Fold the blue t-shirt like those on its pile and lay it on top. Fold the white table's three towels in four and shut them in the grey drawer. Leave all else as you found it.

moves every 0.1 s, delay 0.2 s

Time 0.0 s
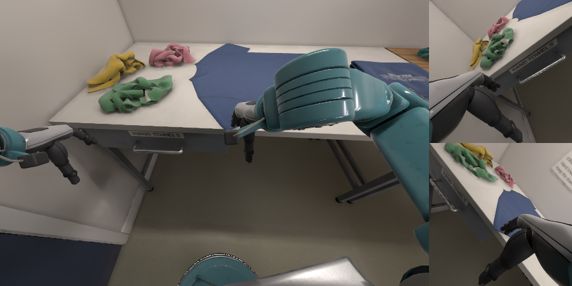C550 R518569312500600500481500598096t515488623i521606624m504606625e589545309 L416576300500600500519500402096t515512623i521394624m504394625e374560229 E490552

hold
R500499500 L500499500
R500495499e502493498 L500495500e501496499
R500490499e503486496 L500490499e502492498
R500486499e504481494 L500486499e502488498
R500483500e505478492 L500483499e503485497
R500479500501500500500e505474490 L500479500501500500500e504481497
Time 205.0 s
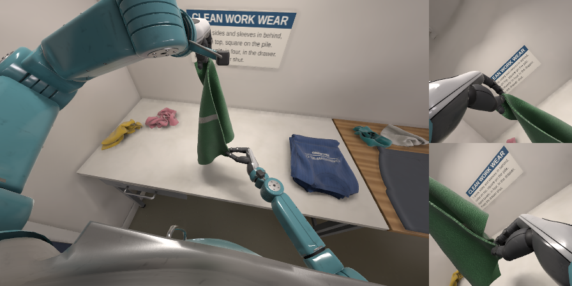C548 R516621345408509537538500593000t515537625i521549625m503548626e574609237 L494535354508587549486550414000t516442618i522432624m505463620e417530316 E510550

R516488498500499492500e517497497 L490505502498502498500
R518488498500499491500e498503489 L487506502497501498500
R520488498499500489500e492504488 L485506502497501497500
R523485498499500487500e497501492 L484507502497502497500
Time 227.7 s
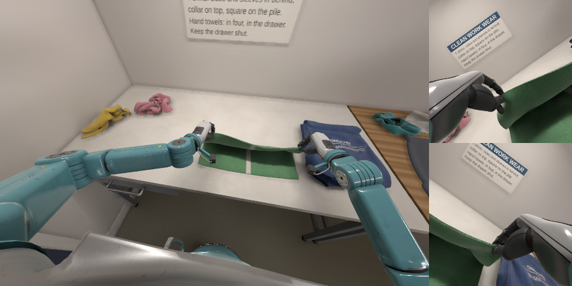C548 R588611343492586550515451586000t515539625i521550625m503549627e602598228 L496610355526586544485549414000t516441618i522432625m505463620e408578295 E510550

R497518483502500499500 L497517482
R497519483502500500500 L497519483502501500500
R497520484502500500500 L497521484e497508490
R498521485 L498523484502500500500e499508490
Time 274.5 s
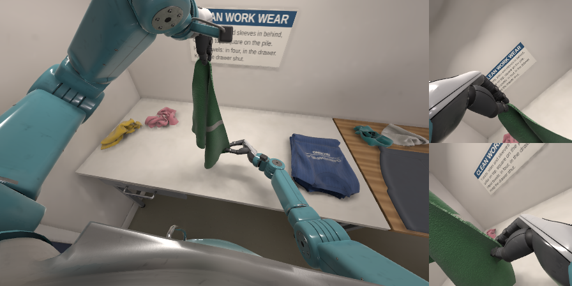C548 R516630358401514509509500600001t516534625i522550626m503551627e565600263 L495532356507591541484542411000t513461624i522450626m505452624e425538318 E510550

Rt503539480i494475486
Ri495474486m503490494
Rm502489494
hold
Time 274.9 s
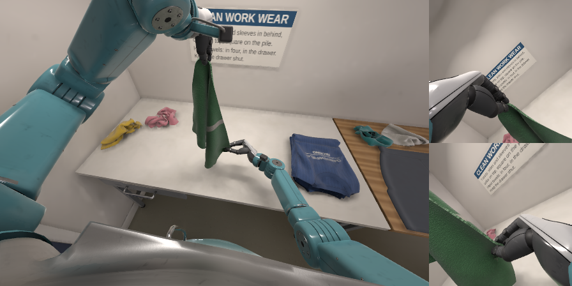C548 R516630358401514509509500600000t516537624i522549625m503547624e565600263 L495532356507591541484542411000t513461624i522450626m505452624e425538318 E510550

Rt504538480m502488493
hold
hold
hold
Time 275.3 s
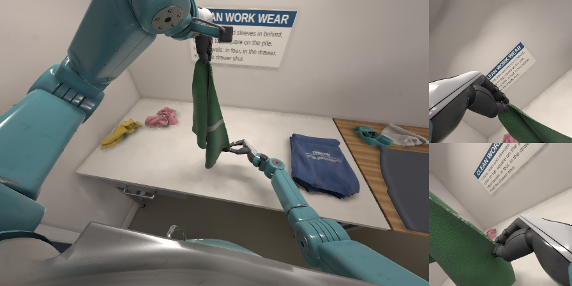C548 R516630358401514509509500600000t516537625i522549625m504548625e565600263 L495532356507591541484542411000t513461624i522450626m505452624e425538318 E510550

hold
R506498498500500498500 L497501500500500499500
R513496496500501495500 L495502500499500499500
R520493493500501492500 L492504499498500499500
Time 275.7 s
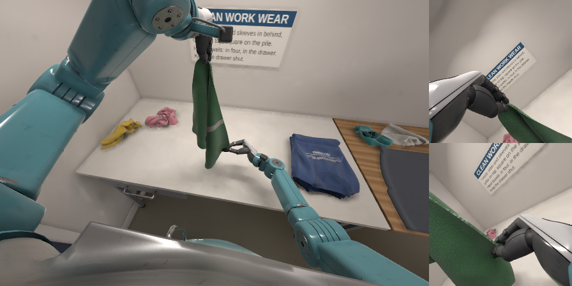C548 R516630358401514509509500600000t516537625i522549625m504547625e565600263 L495532356507591541484542411000t513461624i522450626m505452624e425538318 E510550

R525491491499501491500 L489505499497500499500
R527489491499501490500 L488507499497501498500
R526488490500501490500 L489508499497501498500
R525487491500501490500 L490508499497501498500
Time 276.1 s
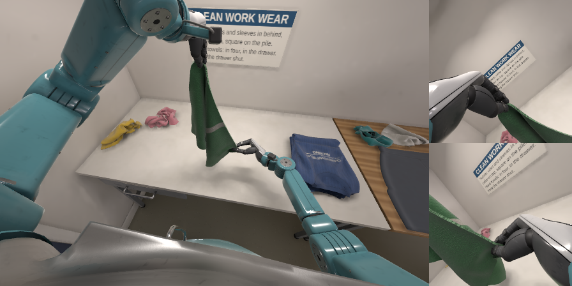C548 R525627355404526510510499599000t516537625i522549625m504548625e574602257 L491534355509592539485540409000t513461624i522450626m505452624e422540317 E510550

R525487491500502490500 L490508499497500498500
R525486491500502489500e533492489 L491510499496500499500
R525486490500501489500e531490490 L491510499496501499500
R525484491499501489500 L491511500497501498500
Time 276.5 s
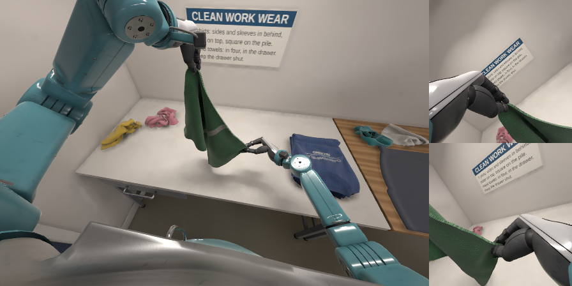C548 R535623351409538512512498599000t516537625i522549625m504548625e587601250 L487538355512593535485537408000t513461624i522450626m505452624e417544315 E510550

R524483491499501489500 L491512499497501498500
R523483491500501489500 L492513499497500498500
R523482491500501490500 L493514499497500498500
R522482491499501490500 L494515499496501498500
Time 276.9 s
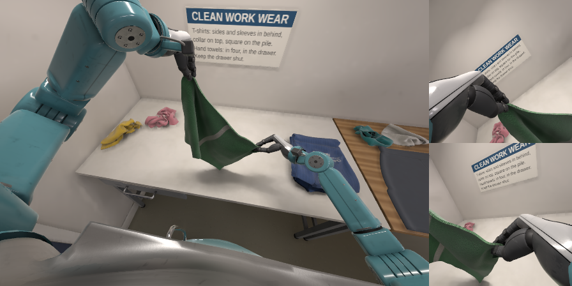C548 R546617348417553514514496599000t516537624i522549625m504548625e599597246 L483542354515594530484532407000t513461624i522450626m505452624e412547313 E510550

R521481491499501489500 L495515498496501498500
R520480491500502488500 L496515498497501498500
R520479491500502488500 L497516498497501498500
R520479491499501489500 L497517498497500498500
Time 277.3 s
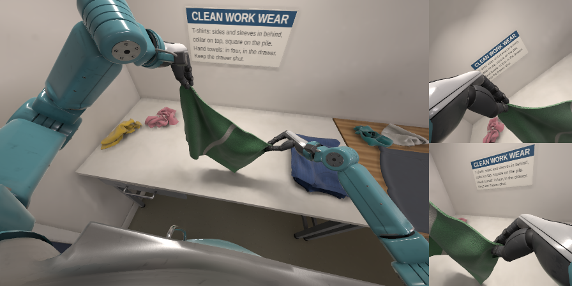C548 R557609343428568515515494599000t516538624i522549625m504548626e607592244 L481549353519595525484528405000t513461624i522450626m505451624e408551310 E510550

R519478492499501489500 L497518498496500498500
R518477492499501488500 L498519498496501499500
R517477491500501488500 L498519498497501499500
R516475491500501488500 L499520498497501498500
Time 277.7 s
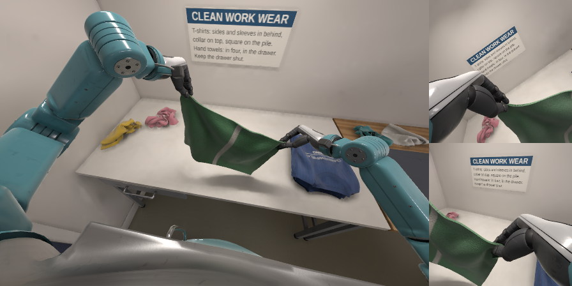C548 R566600340441579517516492598000t516538624i522549625m504548626e614586242 L480557352521596519484523404000t513461624i522450626m505451625e405556307 E510550

R516472492499502488500 L500521497496501498500
R515469493499502488500 L502522497496500498500
R514468493499501488500 L504523498497500498500
R513471492499501488500 L505523497497501498500
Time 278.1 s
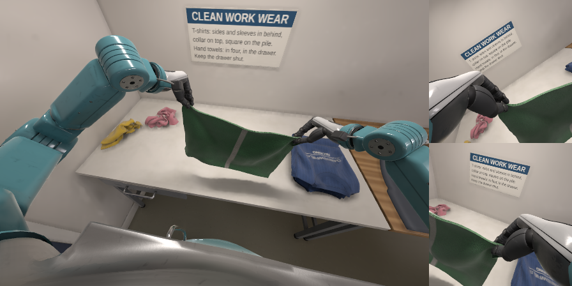C548 R573589336456588518517489598000t516538624i522549625m504548626e620579243 L480566351524596514483518403000t513461624i522450626m505451625e402560304 E510550

R512476491499502488500 L505523496496501498500
R510486489498501490500 L505521493496500499500e499506496
R508496486497501492500 L506519490496500501500
R506507481495501495500 L506517483496500503500
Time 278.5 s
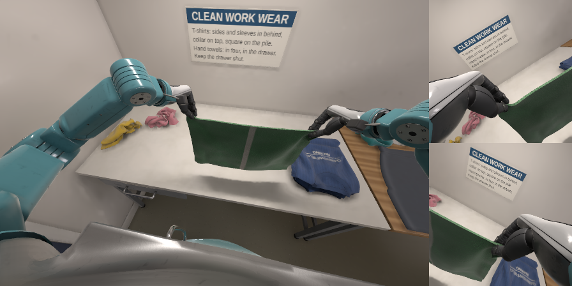C548 R579578333473595518517487598000t516538624i522549625m504548626e624571246 L482575349527596509483514402000t513461624i522450625m505451625e402565301 E510550

R505514475494500496500 L506516475495500504500
R503518473494500497500 L504516471495500505500
R501521474494500498500 L503516472496500505500
R500524480494500498500 L501520479496500504500
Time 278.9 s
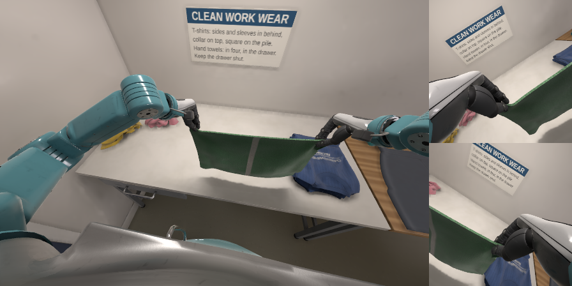C548 R582582324480597511517492598000t516538624i522549625m504549626e627568242 L484583341523597503483507402000t513460624i522450625m505451625e403567300 E510550

R499525486495500498500 L500523486496500503500
R498528491 L499527491497500502500
R499530495498500500500 L499529495
R501529501 L500529500
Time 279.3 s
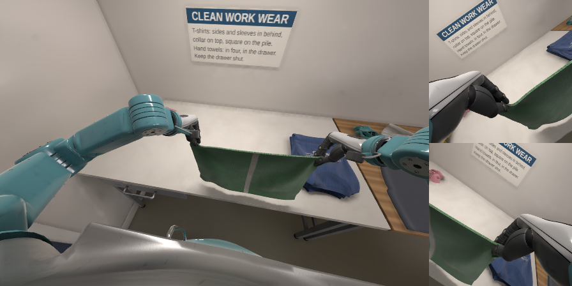C548 R582592316483598504517499598000t516538624i522549625m504549626e629567235 L485592333518598497483501402000t513460624i522451625m505451625e404571299 E510550

R502527507501500500500 L501527507501500500500
R502525515502500500500 L503525515502500500500
R503523521502500500500 L504523521502500500500
R504520523503500500500 L504521523502500500500
